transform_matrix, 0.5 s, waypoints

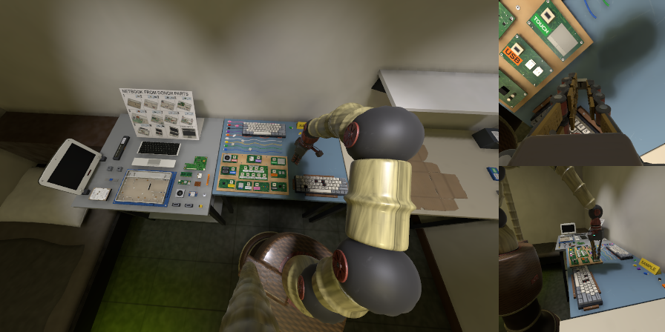R 561 192 84, 1 1 -100, 97 -25 0, 14. Base. Camera 34 223 915, 40 20 -89, 46 -89 0
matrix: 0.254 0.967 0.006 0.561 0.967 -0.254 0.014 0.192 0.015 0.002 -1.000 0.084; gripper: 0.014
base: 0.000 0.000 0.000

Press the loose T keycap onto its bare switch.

matrix: 0.773 0.635 0.000 0.526 0.635 -0.773 0.000 0.073 0.000 0.000 -1.000 0.080; gripper: 0.010
